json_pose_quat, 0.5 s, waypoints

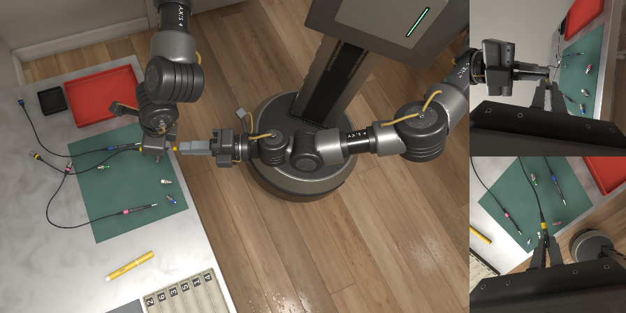R 623 -388 144, 4 -11 -99, -94 -34 0, 9. L 598 -321 149, 33 -92 -21, -7 20 -98, 11. Camera 931 -140 996, -39 -7 -92, -37 92 9
{"right": {"position": [0.623, -0.388, 0.144], "rotation": [0.035, 0.816, -0.575, 0.046], "gripper": 0.009}, "left": {"position": [0.598, -0.321, 0.149], "rotation": [0.109, -0.134, 0.766, -0.620], "gripper": 0.011}}

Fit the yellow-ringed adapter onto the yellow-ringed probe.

{"right": {"position": [0.622, -0.387, 0.145], "rotation": [0.034, 0.817, -0.574, 0.044], "gripper": 0.000}, "left": {"position": [0.603, -0.334, 0.146], "rotation": [0.110, -0.135, 0.766, -0.619], "gripper": 0.000}}
